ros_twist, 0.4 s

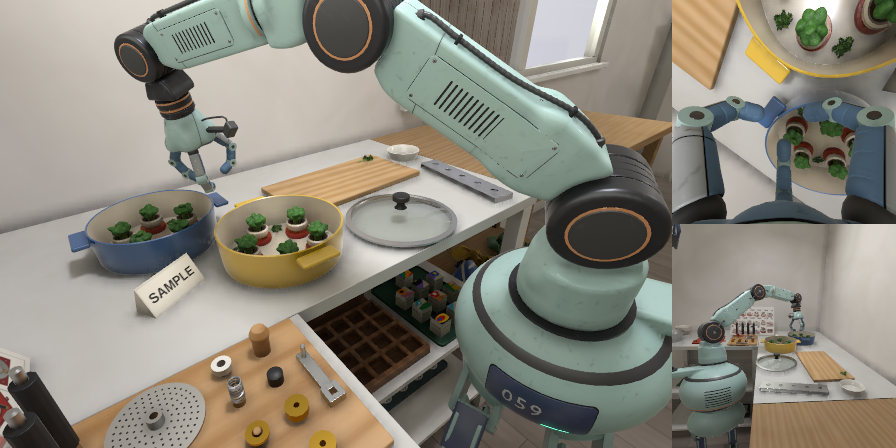R 67 -637 126, -26 -4 -97, 95 -20 -25, 47, tips 0 -32 133, 27 16 132, -28 16 133. Base. Camera 481 -28 395, -71 -52 -48, -57 82 -4

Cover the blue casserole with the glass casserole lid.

twist: {linear: {x: -0.102, y: 0.121, z: 0.026}, angular: {x: -0.23, y: -0.12, z: -0.69}}
gripper: {position: 0.048}
thumb: {thumb_x: 0.000, thumb_y: 0.000, thumb_z: 0.000}
index: {index_x: 0.000, index_y: 0.000, index_z: 0.000}
middle: {middle_x: 0.000, middle_y: 0.000, middle_z: 0.000}
cmd_vel: {linear: {x: 0.000, y: 0.000}, angular: {z: 0.000}}
